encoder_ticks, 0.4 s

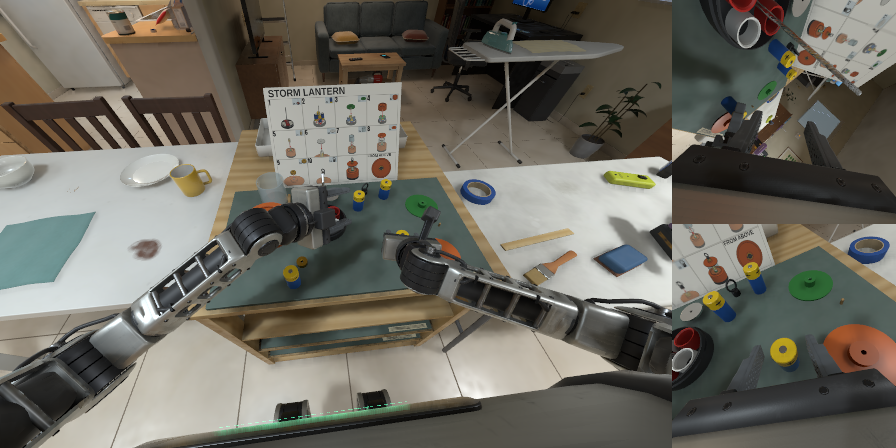R joints 18 45 -59 123 -14 -81 -98, 429 -210 865, 76 -20 -61, -26 -97 0, 59. L joints 27 23 -52 114 27 -43 -52, 451 -62 967, 56 -73 -39, 57 0 82, 59. Torso joints 459. Base. Head -6 51. Camera 116 -8 1326, 63 -7 -78, -11 -99 0
2255,2557,1379,3445,1894,1121,928,59,2350,2309,1461,3341,2352,1558,1452,59,459,0,0,2048,1978,2628

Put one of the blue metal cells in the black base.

2252,2554,1376,3431,1888,1134,933,59,2350,2309,1461,3341,2352,1558,1452,59,459,0,0,2048,1979,2628
